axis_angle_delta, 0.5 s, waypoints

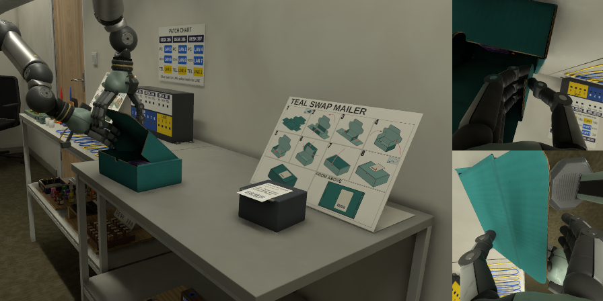R 540 2 181, -7 1 -100, -100 0 7, 113, tips 0 -66 145, 23 64 147, 0 64 147, -23 64 147. L 561 102 112, 83 -15 -54, 7 98 -17, 0, tips 0 8 144, 23 -5 146, 0 -7 146, -23 -7 146. Base. Camera 19 -1036 367, 65 72 -22, 75 -66 4

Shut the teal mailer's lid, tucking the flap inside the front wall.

right position: -0.3 0.0 -2.0; rotation: -0.07 0.07 1.00 1.7; thumb: 0.0 0.0 0.0; index: 0.0 0.0 0.0; middle: 0.0 -0.1 0.0; ring: 0.0 0.0 0.0
left position: -0.7 0.4 0.2; rotation: 0.89 -0.01 -0.46 4.5; thumb: 0.0 0.1 0.0; index: 0.0 -0.1 0.0; middle: 0.0 -0.1 0.0; ring: 0.0 -0.1 0.0
base: 0.0 0.0 0.0
